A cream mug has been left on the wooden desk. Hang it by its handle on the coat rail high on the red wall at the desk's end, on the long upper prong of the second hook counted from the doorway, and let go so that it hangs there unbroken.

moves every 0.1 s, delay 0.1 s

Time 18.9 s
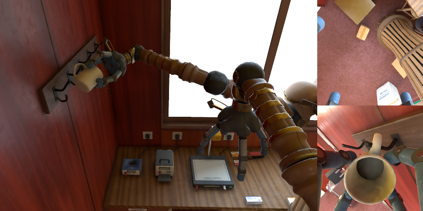C532 R428600471438508422488597519073t500455677i545501677m501547677r453500677e565612478 L563638397500600500502500600195t500610679i610500679m500390679r390500679e587601301

R498511498
R498511498
R499508498
hold
hold
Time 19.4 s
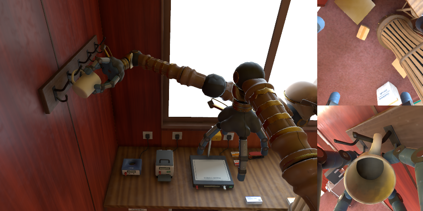C532 R426606470438507422488597519073t500455677i545500677m501547677r453500677e563615478 L563638397500600500502500600195t500610679i610500679m500390679r390500679e587601301

R502499501i475494490m492470488r531507487
hold
Rt500509497i487497496m496484495r517504495
Rt500499500i499500500m500499500r501500500
Ri501500500m500501500r499500500
Rt500499500i501500500m500501500r499500500
Rt500498500i502499500m500501500r499500500
Rt500498500i503499500m500502500r499500500
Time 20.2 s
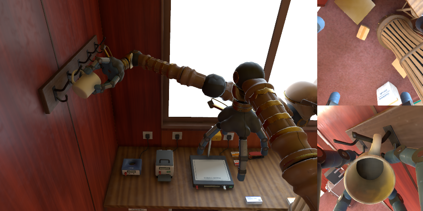C532 R426606470438507422488597519078t500452677i547501677m500550678r450500678e563616478 L563638397500600500502500600195t500610679i610500679m500390679r390500679e587601301

Rt500490501i510499501m500509500r492500500
Rt500486501i515500501m500514500r485500500
Ri513500501m500511500r487500500
Rm500506501r493500501
Rt500497500r499500500
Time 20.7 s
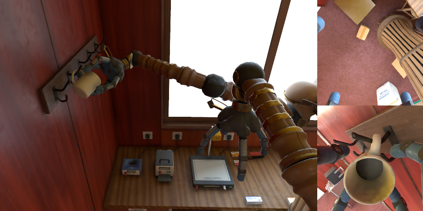C532 R426606470438507422488597519105t500438678i561500678m500562678r436500678e563616478 L563638397500600500502500600195t500610679i610500679m500390679r390500679e587601301

Ri502500500r501500500
R506499503t500494500i506500500m500505500r496500500
R510499509t500489500i512500500m500511499r490500500
R515498515m500511499r490500500
R518497519m500507500
R520497521
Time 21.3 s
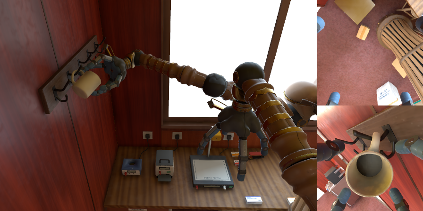C532 R429605474437507422488597519125t500427679i572500679m500572678r428500679e564614477 L563638397500600500502500600195t500610679i610500679m500390679r390500679e587601301

R522497522
R527497522
R532497522
R536497521
R538497519
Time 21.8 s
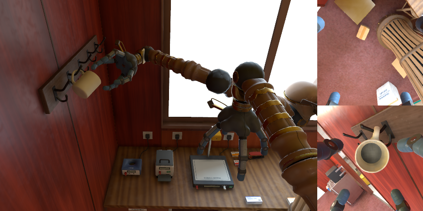C532 R442604486437507423488598518129t500426678i574500678m500575679r426500679e567607474 L563638397500600500502500600195t500610679i610500679m500390679r390500679e587601301

R534498516
R526498513
R515499507
R506499503
hold
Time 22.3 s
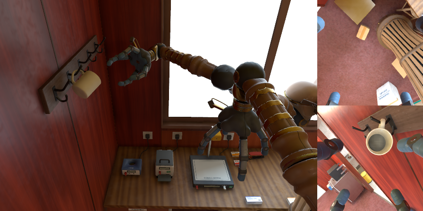C532 R457603494437507423488597519129t500426678i574500678m500575679r426500679e570602470 L564638397500600500502500600195t500610679i610500679m500390679r390500679e587601301

hold
R503499499
hold
hold
R502499500
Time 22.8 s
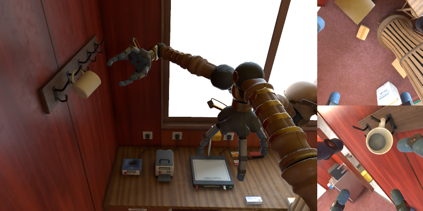C532 R457604495438507422488597519129t500426678i574500678m500575679r426500679e570601471 L563638397500600500502500600195t500610679i610500679m500390679r390500679e587601301

hold
R502500500
hold
hold
hold
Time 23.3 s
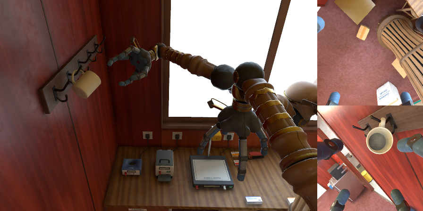C532 R457604494438507422488597519129t500426678i574500678m500575679r426500679e570602471 L563638397500600500502500600195t500610679i610500679m500390679r390500679e587601301

hold
hold
hold
hold
hold
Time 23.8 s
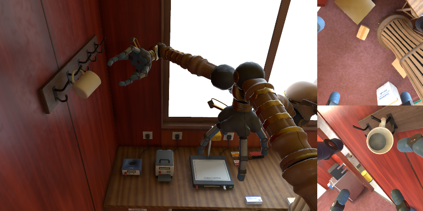C532 R457604494438507422488597519129t500426678i574500678m500575679r426500679e570601470 L563638397500600500502500600195t500610679i610500679m500390679r390500679e587601301

hold
hold
hold
hold
hold
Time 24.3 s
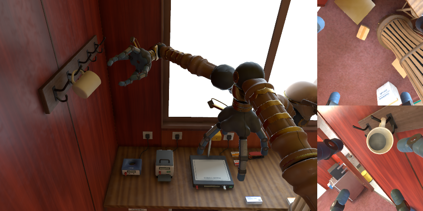C532 R457604494438507422488597519129t500426678i574500678m500575679r426500679e570601471 L563638397500600500502500600195t500610679i610500679m500390679r390500679e587601301

done
